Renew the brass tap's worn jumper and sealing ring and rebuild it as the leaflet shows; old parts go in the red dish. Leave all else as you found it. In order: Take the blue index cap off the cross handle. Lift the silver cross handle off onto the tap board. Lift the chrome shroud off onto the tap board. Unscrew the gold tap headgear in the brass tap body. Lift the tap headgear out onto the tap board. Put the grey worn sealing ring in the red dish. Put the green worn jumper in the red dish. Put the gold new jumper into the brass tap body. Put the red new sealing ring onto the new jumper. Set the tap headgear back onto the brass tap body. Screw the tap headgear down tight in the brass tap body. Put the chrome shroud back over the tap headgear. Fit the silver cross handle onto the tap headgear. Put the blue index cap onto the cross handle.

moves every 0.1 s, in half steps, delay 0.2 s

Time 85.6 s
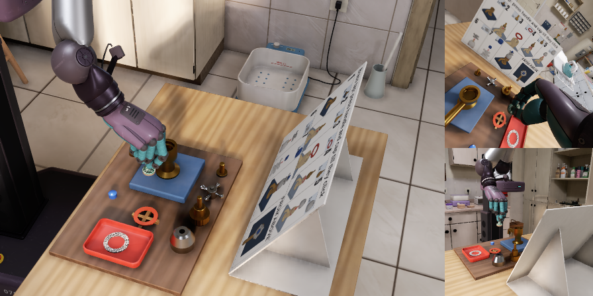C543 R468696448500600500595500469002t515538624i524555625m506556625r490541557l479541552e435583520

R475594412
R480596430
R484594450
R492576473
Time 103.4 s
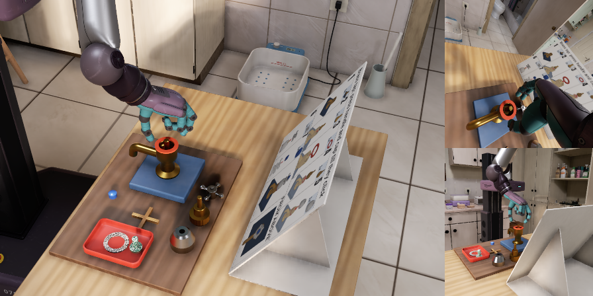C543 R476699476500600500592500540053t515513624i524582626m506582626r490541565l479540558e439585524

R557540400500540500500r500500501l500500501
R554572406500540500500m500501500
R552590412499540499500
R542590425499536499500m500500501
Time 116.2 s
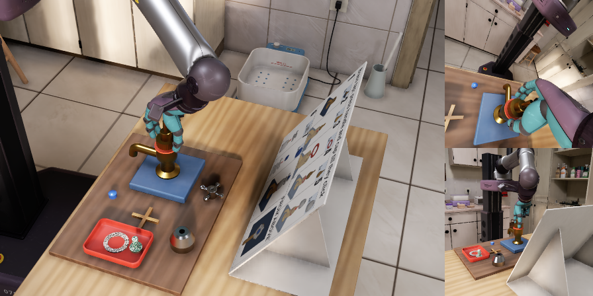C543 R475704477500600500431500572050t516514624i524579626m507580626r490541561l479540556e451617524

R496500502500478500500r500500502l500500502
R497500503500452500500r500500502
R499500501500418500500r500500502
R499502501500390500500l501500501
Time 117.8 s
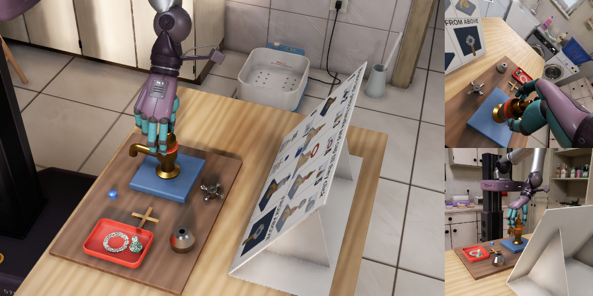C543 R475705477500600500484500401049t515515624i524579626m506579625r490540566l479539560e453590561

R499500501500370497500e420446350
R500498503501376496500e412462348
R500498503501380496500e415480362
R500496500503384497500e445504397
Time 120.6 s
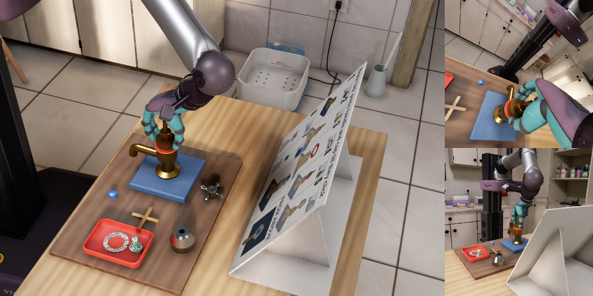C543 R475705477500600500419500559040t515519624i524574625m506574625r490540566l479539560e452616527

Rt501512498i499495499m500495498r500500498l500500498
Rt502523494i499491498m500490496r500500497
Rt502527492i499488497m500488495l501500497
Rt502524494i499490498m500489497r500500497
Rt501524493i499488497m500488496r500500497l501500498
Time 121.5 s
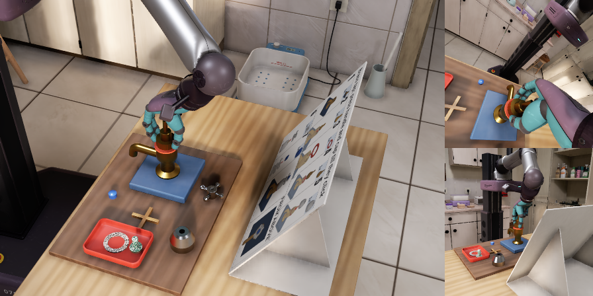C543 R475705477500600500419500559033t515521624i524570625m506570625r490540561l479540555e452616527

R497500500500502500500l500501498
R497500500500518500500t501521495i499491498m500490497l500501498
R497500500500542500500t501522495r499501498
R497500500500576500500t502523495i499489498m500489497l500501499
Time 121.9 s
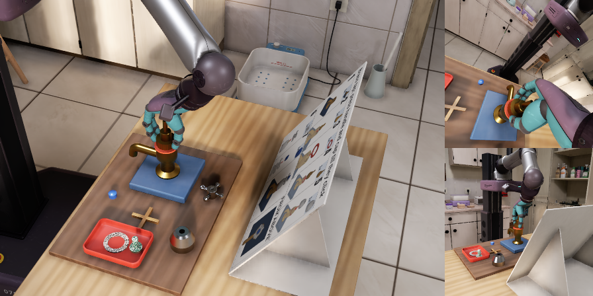C543 R475705477500600500420500560034t515521624i524570625m506571625r490541558l479541553e452616527

R499500501500604500500t503526493i498488497m500487496r500501499l500501499
R497500500500624500500t504529491i498486496m499485495r500502499
R497502500501634499500t505532490i498485496m499484494
R497502500500636497500
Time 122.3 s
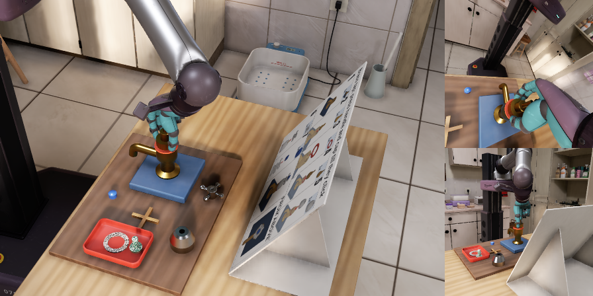C543 R475705477500600500454500589033t514522624i524570625m506571625r490542556l478542551e449616521

R499500501500636497500t505531490e474420495
R497500500499636499500
R497500500500636500500
R497500500500636500500
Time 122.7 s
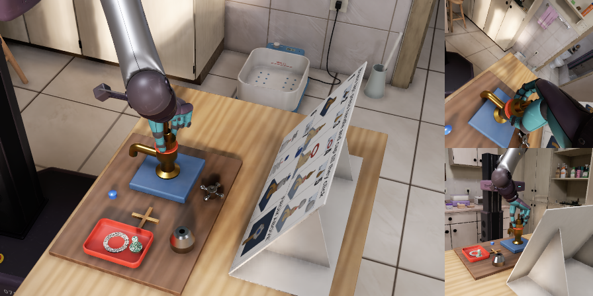C543 R475705477500600500532500595033t514522624i524570625m506571625r490543556l478542551e445606518

R497500500500636500500
R497500500499636499500
R497500500499636499500
R497500500499636499500
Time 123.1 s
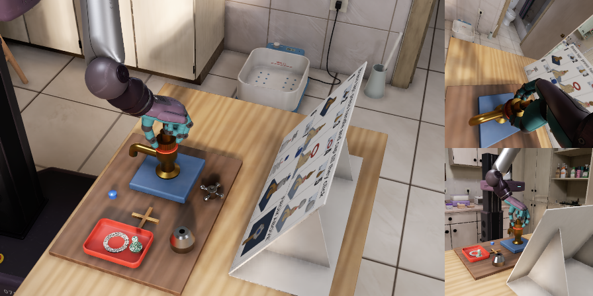C543 R476705477500600500591500542033t515522624i524570625m506571625r490543556l478542551e442593522

R497500500500634500500
R496500499499634501500
R494500500499634501500e534490605
R494500500499634501500
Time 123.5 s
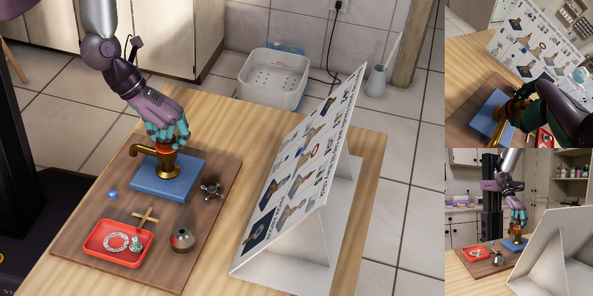C543 R476705477501600500596499472033t516522624i524570625m506570625r490543556l478542551e442582532

R494500500499636501500
R494500500499636501500
R496500502499636501500e535542574
R496500502499634501500
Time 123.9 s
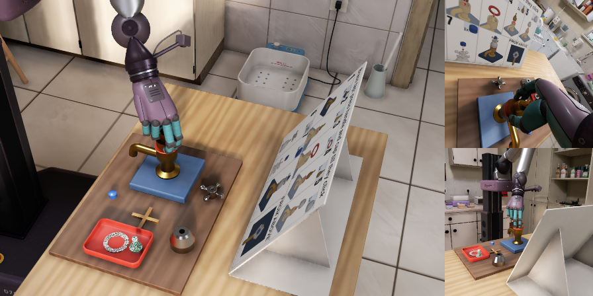C543 R476705477500600500547500412033t517522624i525570625m506570625r490543556l478542551e447582549

R496500502499634501500
R496500502500634500500
R497500500500634500500e524570457
R497500500500634500500
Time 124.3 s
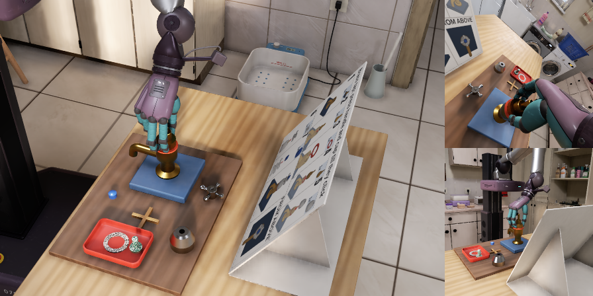C543 R475705477500600500468500405033t517522624i525570625m506570625r490543556l478542551e453590559

R497500500501634501500
R497500500501634501500
R497502500503634500500
R496502499503634500500
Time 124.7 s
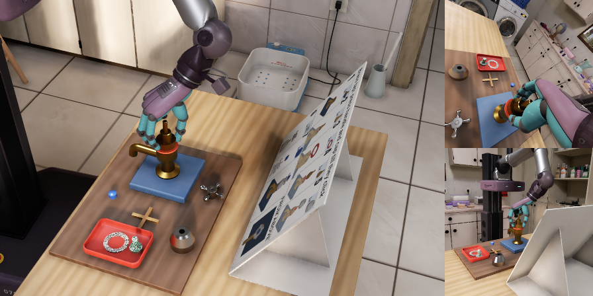C543 R475705477501600499410500457033t517522624i525570625m505570625r490543556l478542551e457602550

R496500499501632499500
R496500499503616500500t501531489i497484495m500486495
R494500500501594499500e476524437
R496500499501560499500
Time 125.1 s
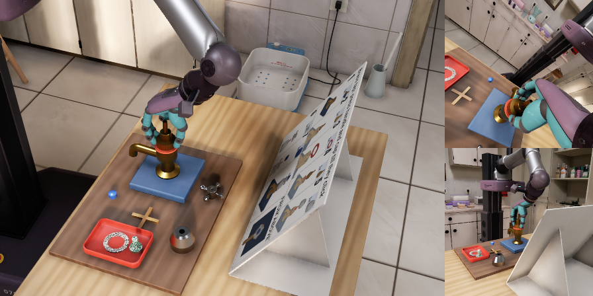C543 R475705477500600499410501544033t517522624i524570625m505570625r490543556l478542551e454614532

R497500500
R497500500
hold
hold
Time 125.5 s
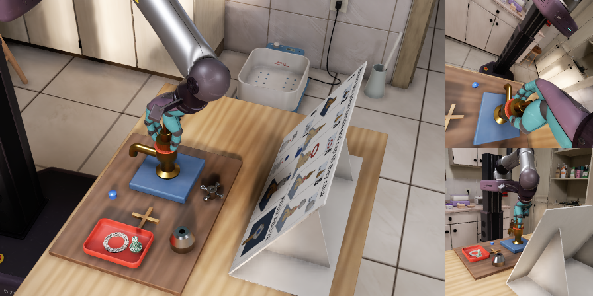C543 R475705477500600500430500571033t515521624i524569625m505570625r490543556l478542551e451617524

R497500500500500500500t501520495i499491498m500491497
Rt500503500i500498500m500498500
Rt500498500i500502500m500502500
Rt500497500i500504500m500504500
Rt500493500i500508500m500508500r500499501l500499501
Ri500508500m500508500r500499502l500500503
Rt500497500i500505500m501505500r500498506l501498505
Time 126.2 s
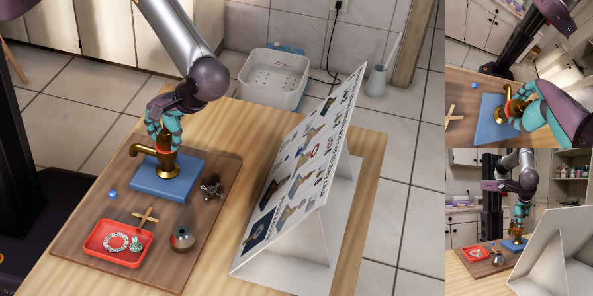C543 R475705477500600500431500572038t515518624i524572625m505572625r490543556l478542551e451617524

Rm501501500r500499504l500499503
Rt500501500r500499507l501498505
Rt500501500r500499505
Rr500499503l501499503
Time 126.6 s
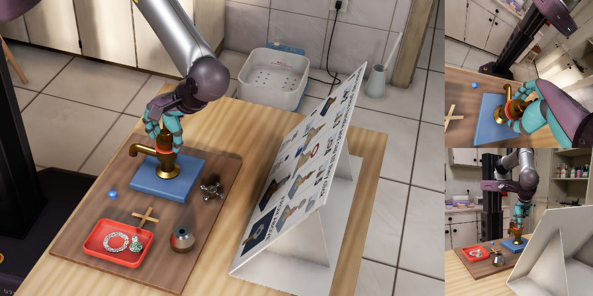C543 R475705477500600500431500572050t515513624i524579625m506579625r490541560l478540555e450617524

Rr500500502
R499500501500492500500r500500501l500500501
R499500501500472500500
R499502501500442500500
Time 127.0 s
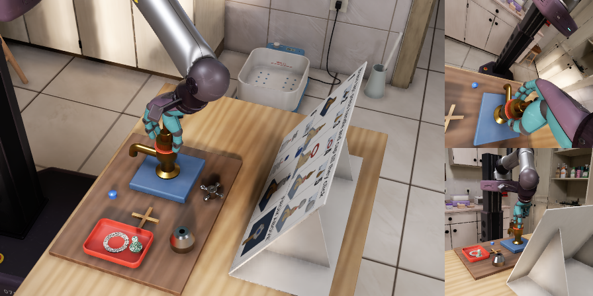C543 R475705477500600500430500572049t515514624i524579625m506579625r490540565l479539559e450617524

R497502500500408500500e531488572
R499500501500384500500
R499498501500370500500
R499498501499366501500
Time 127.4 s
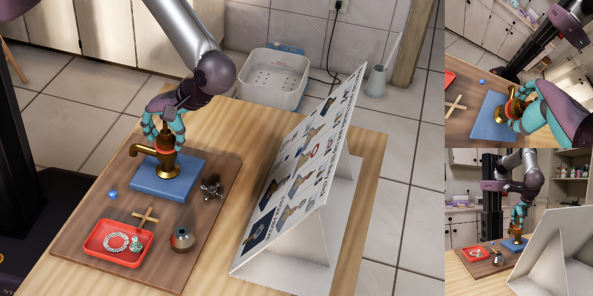C543 R475705477500600500413500549049t515514624i524579625m506579625r490540566l479539560e453616529

R497500500499364501500
R497500500499364501500
R497498500499364501500
R497498503499364501500
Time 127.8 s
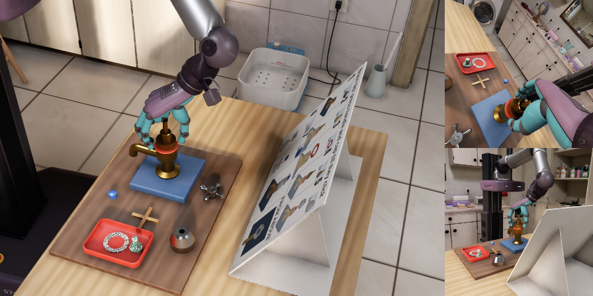C543 R475705477501600500403501474049t515514624i524579625m506579625r490540566l479539560e458608549

R497500503499364501500
R497502503497364500500
R497502503499364499500
R496500502499364499500
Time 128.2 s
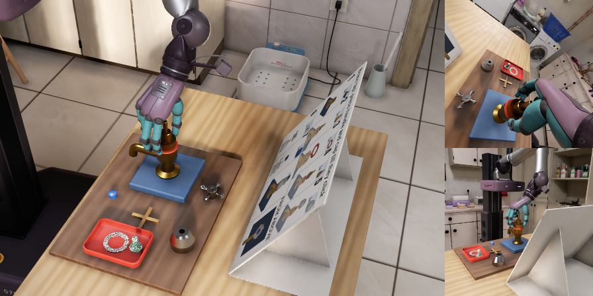C543 R475705477500600500452500412049t515514624i524579625m506579625r490540566l479539560e455595561

R496500502500364500500
R499500501501366499500e434440365
R500500503501370499500
R500500503503374497500
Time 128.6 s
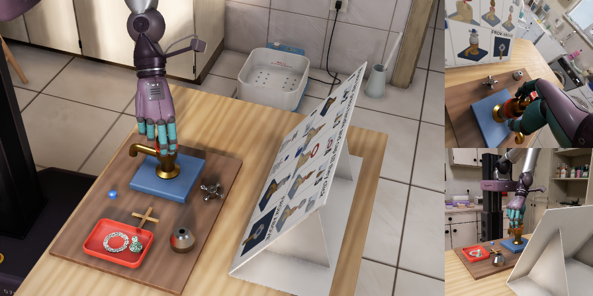C543 R475705477499600500531500405049t515514624i524579625m506579625r490540566l479539560e449584553

R500500503503376497500e430490373
R500498500503376497500
R499500501501372499500e480534427
R493502502503370500500
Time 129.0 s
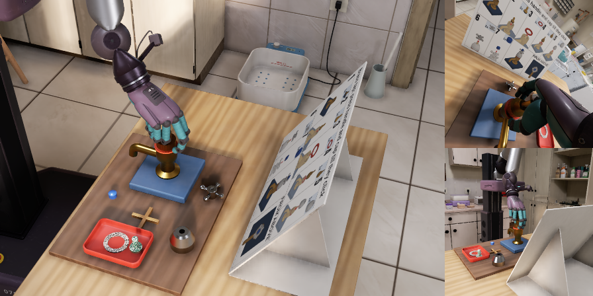C543 R476705477499600499588500452049t515514624i524579625m506579625r490540566l479539560e436577529

R492504500503366500500
R492504500503366503500e520576461
R493504499503366503500
R494502500503366503500
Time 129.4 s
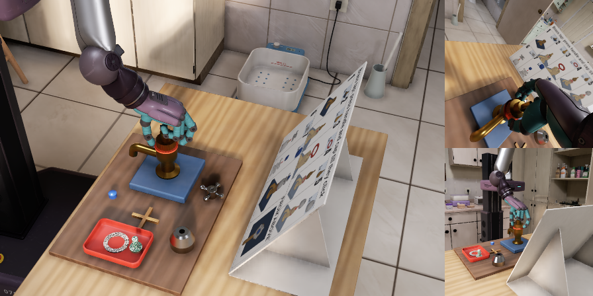C543 R476705477500600498598500518049t515514624i524579625m506579625r490540566l479539560e435584519

R494502500501364501500
R496502499501364501500
R497502500501364501500
R497502500500366503500
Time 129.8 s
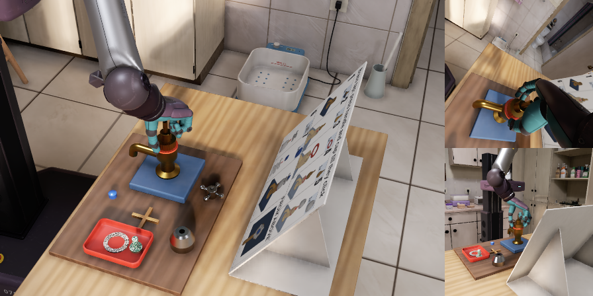C543 R475705477500600499547501588049t515514624i524579625m506579625r490540566l479539560e439598514

R497502500500366503500
R497502500500368503500
R499500501501386501500e546538565
R500500503501410501500e545530569
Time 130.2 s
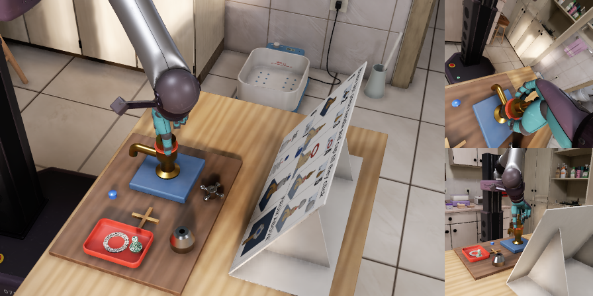C543 R475705477501600499468501595049t515514624i524579625m506579625r490540566l479539560e445611516

R500500503499444501500
hold
R499500499
Rt500505500i500495500m500495500
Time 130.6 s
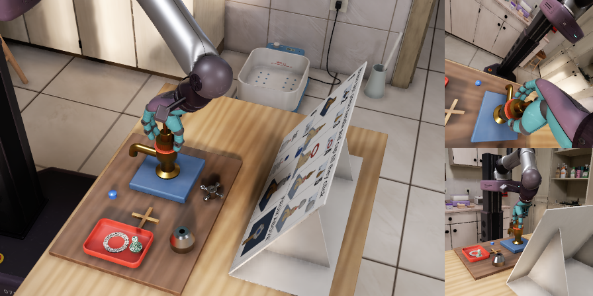C543 R475705477500600500421500562049t515514624i524579625m506579625r490540566l479539560e452617526

R497500500500500500500
Rt500505500i500495500m500495500
Rt500504500i500495500m500495500
Rt500501500i499499500m500499500
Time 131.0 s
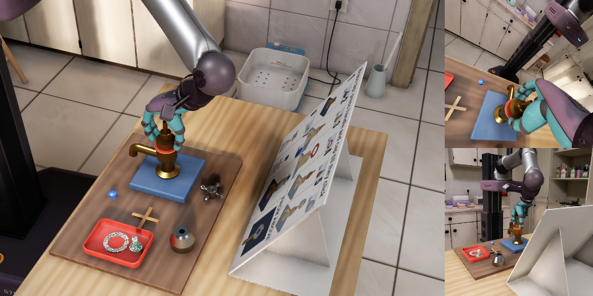C543 R475705477500600499419500559042t515518624i524575625m506575625r490540566l479539560e452617527

Rt501510498i499496499m500496498r500500499l500500499
Rt502522495i499491498m499491497r500500497l501500497
Rt503531491i499487497m499486495
Rt502529491r500500497l501501497
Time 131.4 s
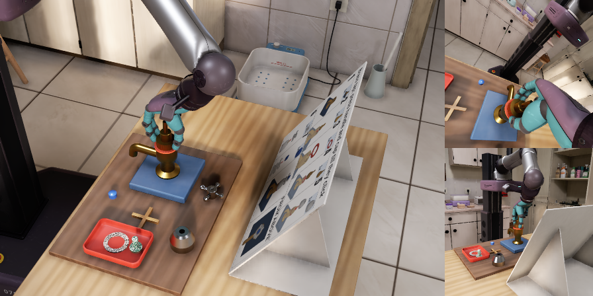C543 R475705477500600499419500559036t515520624i523571625m506572625r490540565l479539559e452616527

Rt502530491i498487497m500486496r500500497l501500497
Rt502527492i498488497m500487496l500500498
Rt501524494i499489498m500488497r500500497l500500498
Rt501520495i499492498m500491497l500500498
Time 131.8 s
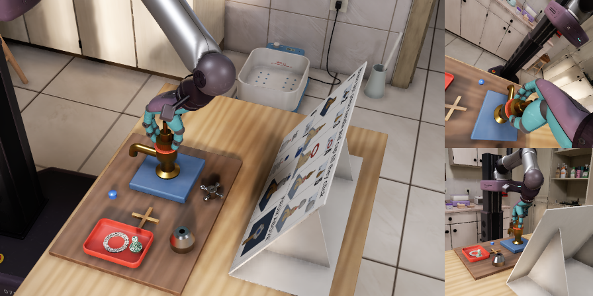C543 R475705477500600499419500559033t515522624i523570625m506571625r490540561l479539555e452617527

Rt500516497i499494499m500493498r500501497l500501498
R499502501500502500500i499494499l500501498
R499502501500520500500t501525493i499489497m500488496
R499502501500544500500t502532490i499486496m500485495r499501499l500501499
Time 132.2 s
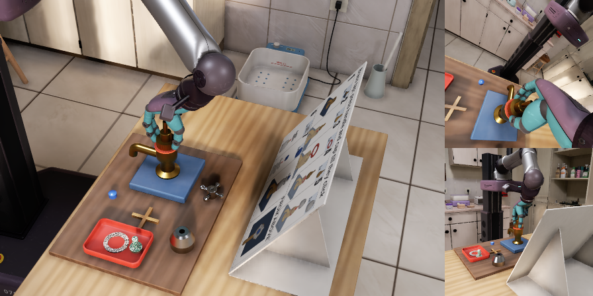C543 R475705477500600500419500559034t515521625i523570625m506571625r490541558l479540553e452617527

R497502500501578499500
R497502500500606497500t503533489i498485496m499484494r500501499l500501499
R497502500500624497500t504533489r500501499
R499502501500630500500
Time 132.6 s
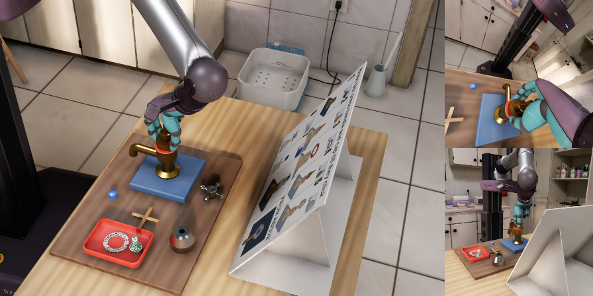C543 R475705477500600499434500575033t514521624i524569625m507571625r490542557l478541551e450617523

R499502501500632500500
R500502500501632499500
R499502499500632497500e479420508
R499502499499632499500
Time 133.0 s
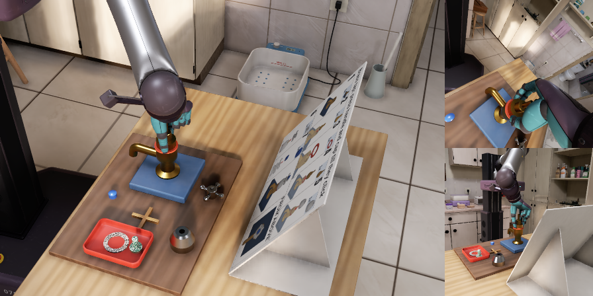C543 R475705477499600500513501599033t514522624i524569625m507571625r490542556l478542551e446610518

R497502500499632499500
R497502500500632500500
R497502500500632500500
R497502500500632500500
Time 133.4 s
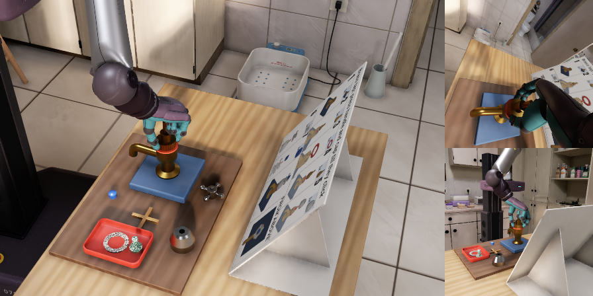C543 R475705477500600500573500568033t515522624i524569625m507571625r490542556l478542551e443597521

R496502499497632500500
R496502499497632500500
R496502499499632501500
R496502499500632500500e528486597
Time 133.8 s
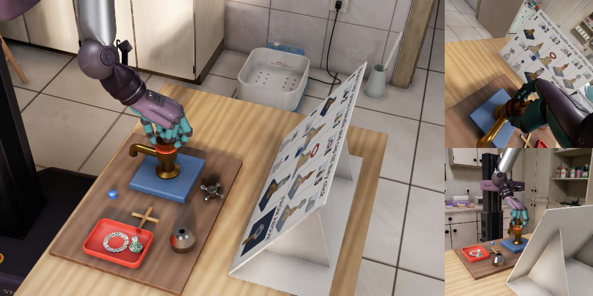C543 R476705477500600500599500485033t515522624i524569625m507571625r490542556l478542551e442585529

R496502499500632500500
R494502500499632501500
R494502500499632501500
R494502500499632501500
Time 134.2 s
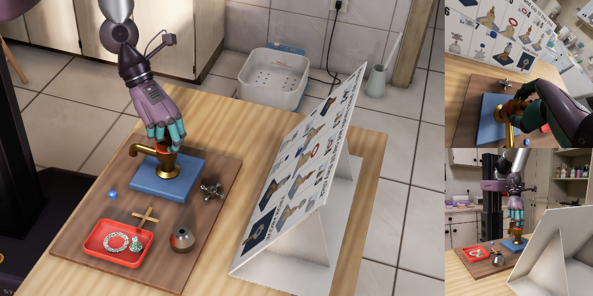C543 R476705477501600500567500426033t515522624i524569625m507571625r490542556l478542551e446581544

R494502500499632501500e532546548
R494502500499632501500
R494502500499632501500
R496502502501632501500
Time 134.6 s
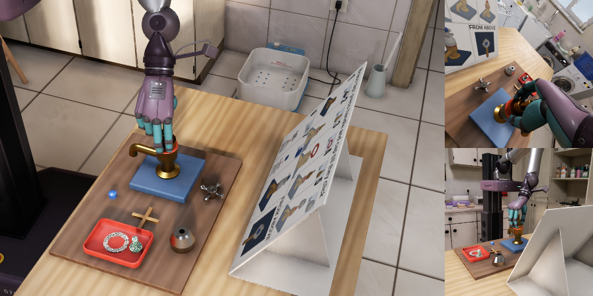C543 R476705477501600500484500401033t516522624i524569625m507570625r490542556l478542551e452587558

R496502502501632501500
R496502502501630501500
R496502502501612501500
R496502502501590501500
